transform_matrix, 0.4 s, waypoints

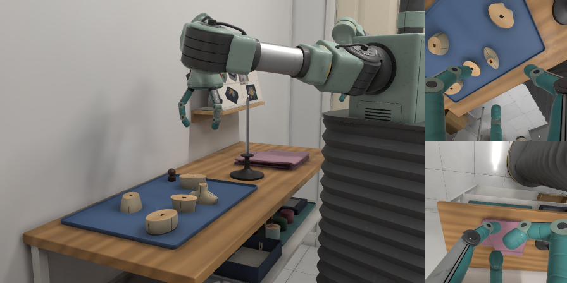R 385 -236 1091, 0 0 -100, 0 100 0, 10, tips 0 0 147, 16 10 108, -17 10 108. L 366 402 1064, 0 0 -100, 34 -94 1, 87, tips 0 55 147, 43 -25 147, -43 -25 147. Base. Camera -539 1095 1228, 77 -61 -19, -62 -78 -1
right matrix: -1.000 0.000 -0.002 0.385 0.000 1.000 0.001 -0.236 0.002 0.001 -1.000 1.091; gripper: 0.010; thumb: 0.000 0.000 0.147; index: 0.016 0.010 0.108; middle: -0.017 0.010 0.108
left matrix: 0.939 0.344 0.002 0.366 0.344 -0.939 -0.005 0.402 0.000 0.005 -1.000 1.064; gripper: 0.087; thumb: 0.000 0.055 0.147; index: 0.043 -0.025 0.147; middle: -0.043 -0.025 0.147
base: 0.000 0.000 0.000

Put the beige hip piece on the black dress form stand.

right matrix: -1.000 0.000 -0.002 0.385 0.000 1.000 0.000 -0.236 0.002 0.000 -1.000 1.091; index: 0.016 0.009 0.108; middle: -0.017 0.010 0.109
left matrix: 0.783 0.622 -0.002 0.299 0.622 -0.783 0.001 0.538 -0.001 -0.002 -1.000 0.978; gripper: 0.089; thumb: 0.000 0.052 0.147; index: 0.046 -0.026 0.146; middle: -0.046 -0.026 0.147
